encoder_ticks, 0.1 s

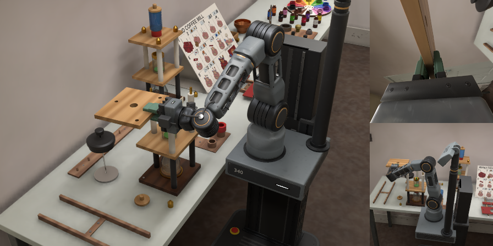R joints 9 5 119 -96 77 35, 431 -246 1231, 8 -100 -4, 0 4 -100, 14. Torso joints 524. Base. Camera 1388 480 2006, -70 -44 -57, -51 86 -3
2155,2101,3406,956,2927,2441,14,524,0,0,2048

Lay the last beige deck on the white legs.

2148,2025,3470,960,2960,2430,0,524,0,0,2048
